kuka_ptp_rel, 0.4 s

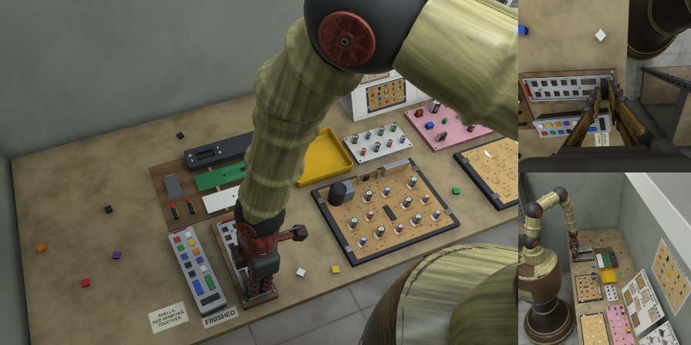R joints 18 19 52 102 1 7 -53, 411 -123 53, 1 0 -100, -56 83 0, 15. Torso joints 276. Base. Camera 342 260 957, 11 -59 -80, -98 -21 2

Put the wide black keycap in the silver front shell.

PTP_REL {A1 0.30, A2 1.03, A3 0.38, A4 -0.77, A5 0.15, A6 -0.65, A7 -0.45}
GRIP(11.7)
